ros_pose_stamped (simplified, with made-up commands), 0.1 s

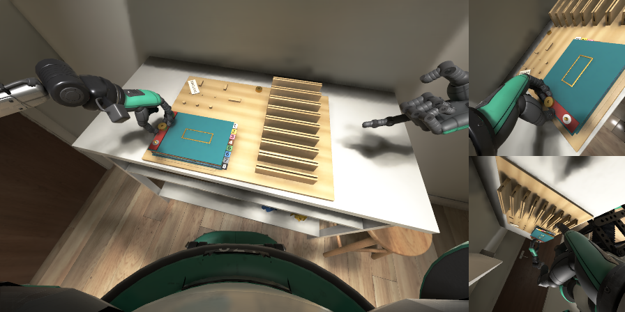R 401 -306 238, 32 91 27, -7 31 -95, 56, tips 17 21 106, 26 143 97, 6 40 64, -10 38 59, -21 38 54. L 444 224 67, -2 0 -100, -82 57 1, 27, tips 14 -26 124, 24 -68 125, 5 -68 126, -10 -41 59, -22 -40 53. Base. Head 1 52. Camera 131 2 447, 50 1 -87, 2 -100 0
right_pose: {position: {x: 0.4008, y: -0.3060, z: 0.2385}, orientation: {x: -0.584, y: 0.151, z: -0.069, w: 0.795}}
right_gripper: {position: 0.0556}
right_thumb: {thumb_x: 0.0168, thumb_y: 0.0212, thumb_z: 0.1060}
right_index: {index_x: 0.0263, index_y: 0.1433, index_z: 0.0968}
right_middle: {middle_x: 0.0055, middle_y: 0.0402, middle_z: 0.0639}
right_ring: {ring_x: -0.0097, ring_y: 0.0377, ring_z: 0.0592}
right_little: {little_x: -0.0210, little_y: 0.0376, little_z: 0.0541}
left_pose: {position: {x: 0.4445, y: 0.2241, z: 0.0666}, orientation: {x: 0.461, y: -0.887, z: -0.005, w: 0.006}}
left_gripper: {position: 0.0267}
left_thumb: {thumb_x: 0.0142, thumb_y: -0.0262, thumb_z: 0.1237}
left_index: {index_x: 0.0243, index_y: -0.0677, index_z: 0.1251}
left_middle: {middle_x: 0.0055, middle_y: -0.0679, middle_z: 0.1257}
left_ring: {ring_x: -0.0098, ring_y: -0.0408, ring_z: 0.0588}
left_little: {little_x: -0.0216, little_y: -0.0396, little_z: 0.0531}
base: {forward: 0.0000, left: 0.0000, turn_left: 0.000}
head: {pan: 0.024, tilt: 0.915}

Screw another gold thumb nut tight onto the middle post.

right_pose: {position: {x: 0.4009, y: -0.3060, z: 0.2384}, orientation: {x: -0.585, y: 0.152, z: -0.069, w: 0.794}}
right_gripper: {position: 0.0555}
right_index: {index_x: 0.0263, index_y: 0.1428, index_z: 0.0968}
right_middle: {middle_x: 0.0055, middle_y: 0.0399, middle_z: 0.0646}
right_ring: {ring_x: -0.0100, ring_y: 0.0377, ring_z: 0.0595}
right_little: {little_x: -0.0204, little_y: 0.0375, little_z: 0.0542}
left_pose: {position: {x: 0.4453, y: 0.2233, z: 0.0673}, orientation: {x: 0.630, y: -0.777, z: -0.003, w: 0.004}}
left_thumb: {thumb_x: 0.0135, thumb_y: -0.0266, thumb_z: 0.1237}
left_index: {index_x: 0.0243, index_y: -0.0678, index_z: 0.1251}
left_middle: {middle_x: 0.0065, middle_y: -0.0679, middle_z: 0.1247}
left_ring: {ring_x: -0.0099, ring_y: -0.0409, ring_z: 0.0626}
left_little: {little_x: -0.0211, little_y: -0.0393, little_z: 0.0564}
head: {pan: 0.025, tilt: 0.914}
